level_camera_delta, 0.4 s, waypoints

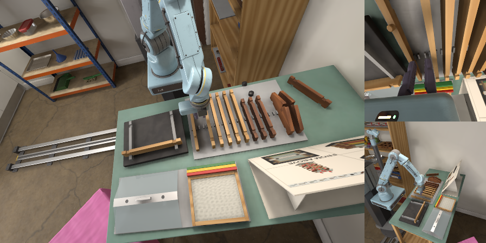R -29 572 350, 0 100 -1, 99 0 12, 18. Base. Camera 650, -16 86 49, 98 19 0

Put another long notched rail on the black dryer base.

R528517503501500501500 B500500500
